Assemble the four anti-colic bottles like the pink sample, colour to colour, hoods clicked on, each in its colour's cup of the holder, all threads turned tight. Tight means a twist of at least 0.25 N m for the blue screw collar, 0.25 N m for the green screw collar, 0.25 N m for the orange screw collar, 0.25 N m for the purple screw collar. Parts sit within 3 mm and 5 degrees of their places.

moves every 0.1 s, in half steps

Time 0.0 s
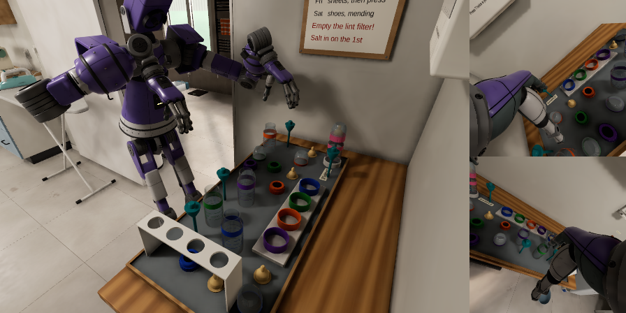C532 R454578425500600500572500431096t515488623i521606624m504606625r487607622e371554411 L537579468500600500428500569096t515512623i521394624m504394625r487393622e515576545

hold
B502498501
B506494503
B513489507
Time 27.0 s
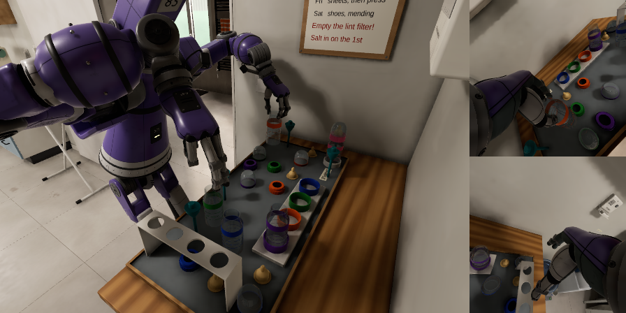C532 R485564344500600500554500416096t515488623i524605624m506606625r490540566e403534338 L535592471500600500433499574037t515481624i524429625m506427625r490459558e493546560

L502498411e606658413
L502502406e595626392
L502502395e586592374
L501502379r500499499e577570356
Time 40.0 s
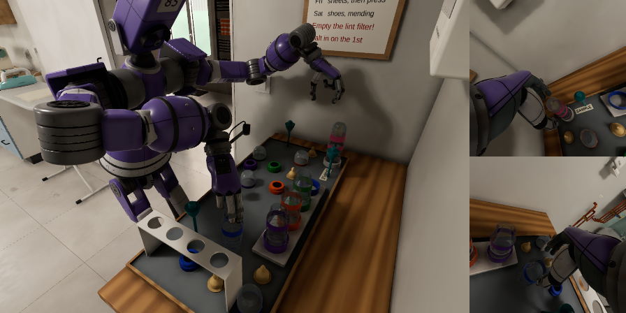C532 R495610364500600500522500402060t515509625i524584626m506584625r490540566e432545343 L578577467500600500408500539053t515488624i524419626m506419626r490460566e520568530

R500526500t500502500i500498500m500497500
R500530500t500505500i500496500m500495500 L500500500
R500524500t500507500i500493500m500493500
Rt500511500i500489500m500489500
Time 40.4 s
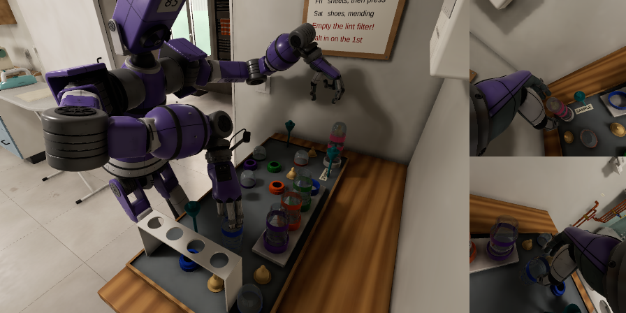C532 R495615364500600500522500402050t515514625i524579626m506578625r490540566e433548343 L578577467500600500408500539053t515488624i524419626m506419626r490460566e520568530

Rt500507500i500492500m500493500
R500500500t500505499i500498499m500497499
Rt501511498i499496499m500496499r500500497
Rt501517496i499493498m500493497
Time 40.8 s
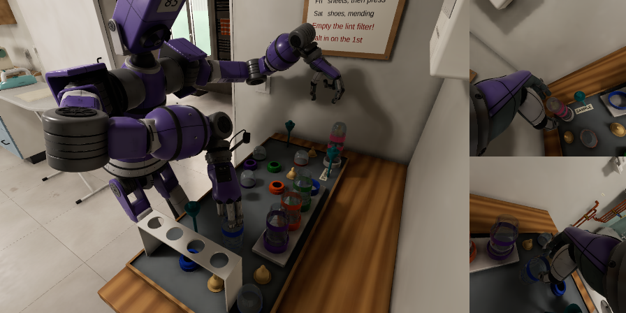C532 R495615364500600500522500402040t515520624i524575625m506574625r490540565e433548343 L578577467500600500408500539053t515488624i524419626m506419626r490460566e520568530

R500496500t501516497i499492499m500492498r500500497
R499480503t501516497i499490499m500491498r500500497
R502458511498498501500r500500497
R508444538498492501500i499491498e519466514
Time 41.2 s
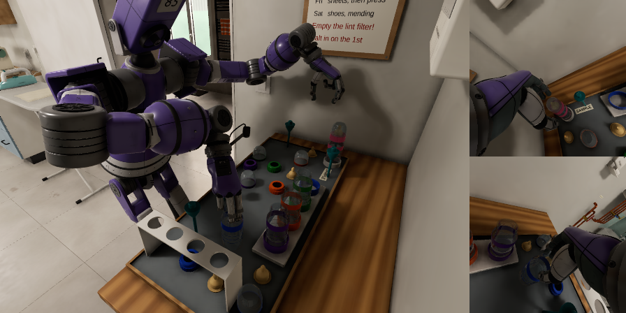C532 R495610366500600499523499403038t515520624i524574626m506573625r490540561e433547343 L578577467500600500408500539053t515488624i524419626m506419626r490460566e520568530

R512442571500486500500r500501497e535462525
R515456602500480500500e553458538
R520470620500476500500e569454556
R528482629501472502500r500501498e579464568
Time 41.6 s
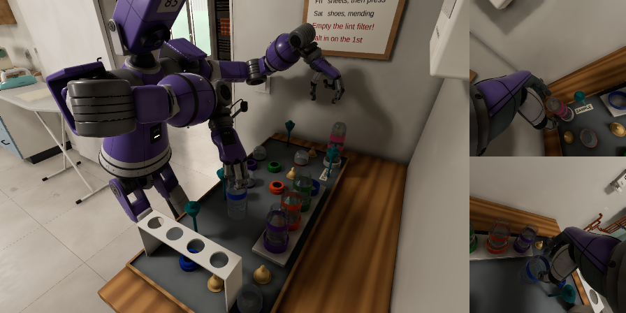C532 R499602387500600499537499407038t515520624i524573625m506573625r490541558e444538351 L578577467500600500408500539053t515488624i524419626m506419626r490460566e520568530

R537486628501470502500e577478572
R551488621501468502500e575492576
R570484610500468500500t500516497r500501499e566496577
R590488592502468499500e556500573
